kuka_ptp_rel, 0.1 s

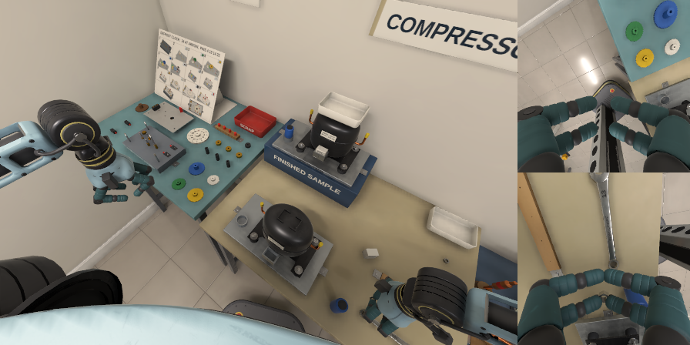R joints 45 82 -97 138 -136 63 101, 232 -269 867, 0 0 -100, -84 55 0, 0, tips 19 -6 109, 19 7 109, -19 10 108, -19 -10 108. L joints 115 104 -119 132 -98 91 -22, 317 387 1037, 0 0 -100, 63 -77 0, 14, tips 19 15 109, 19 -15 109, -19 -15 109, -19 15 109. Torso joints 802. Base. Camera 123 17 1493, 58 13 -80, 22 -97 0

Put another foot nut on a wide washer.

R: PTP_REL {A1 0.78, A2 -5.26, A3 -0.25, A4 -0.83, A5 -0.28, A6 3.01, A7 6.36}
L: GRIP(14.0)
